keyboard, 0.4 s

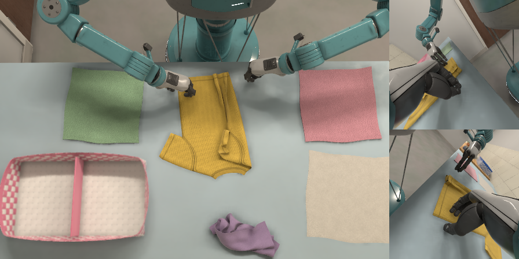R -53 1247 435, 2 100 -1, 98 -2 -18, 32, tips 15 23 125, 21 70 126, 5 70 125. L 192 1227 476, -17 99 -2, 98 17 7, 0, tips 14 -42 124, 22 -51 125, 4 -50 125. Base. Camera 2042, 0 97 23, 100 0 0

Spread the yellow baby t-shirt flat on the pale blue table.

R> middle -1 0 0 L> a7 r1 l1 z5 thumb -1 12 2 index 1 -11 2 middle 0 -7 0
